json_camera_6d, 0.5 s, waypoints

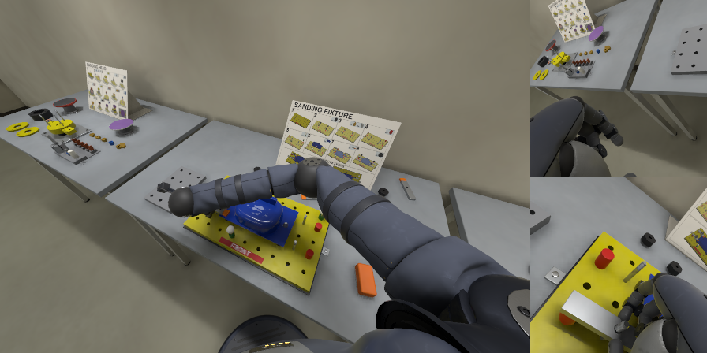R -174 119 649, -7 67 74, 44 -65 62, 10, tips 17 29 106, 18 64 108, 6 45 63, -10 43 56, -22 42 51. L -529 127 291, 0 70 72, 32 68 -66, 20, tips 15 -23 124, 15 -71 125, 6 -43 74, -10 -40 66, -21 -39 60. Base. Head -14 46. Camera 601, 0 -69 -72
{"right": {"position": [-0.174, 0.119, 0.649], "rotation": [-0.896, -0.369, 0.248, 0.439, -0.647, 0.624], "gripper": 0.010, "thumb": [0.017, 0.029, 0.106], "index": [0.018, 0.064, 0.108], "middle": [0.006, 0.045, 0.063], "ring": [-0.010, 0.043, 0.056], "little": [-0.022, 0.042, 0.051]}, "left": {"position": [-0.529, 0.127, 0.291], "rotation": [0.947, -0.233, 0.223, 0.322, 0.679, -0.660], "gripper": 0.020, "thumb": [0.015, -0.023, 0.124], "index": [0.015, -0.071, 0.125], "middle": [0.006, -0.043, 0.074], "ring": [-0.010, -0.040, 0.066], "little": [-0.021, -0.039, 0.060]}, "base": [0.000, 0.000, 0.000], "head": [-0.239, 0.804]}

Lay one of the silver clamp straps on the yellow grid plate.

{"right": {"position": [-0.174, 0.119, 0.650], "rotation": [-0.896, -0.368, 0.247, 0.438, -0.646, 0.625], "gripper": 0.019, "thumb": [0.017, 0.022, 0.106], "index": [0.017, 0.072, 0.108], "middle": [0.006, 0.044, 0.065], "ring": [-0.010, 0.042, 0.058], "little": [-0.022, 0.042, 0.051]}, "left": {"position": [-0.529, 0.127, 0.291], "rotation": [0.947, -0.233, 0.223, 0.322, 0.679, -0.660], "gripper": 0.020, "thumb": [0.015, -0.023, 0.124], "index": [0.015, -0.071, 0.125], "middle": [0.006, -0.044, 0.074], "ring": [-0.010, -0.040, 0.066], "little": [-0.021, -0.039, 0.060]}, "base": [0.000, 0.000, 0.000], "head": [-0.237, 0.805]}
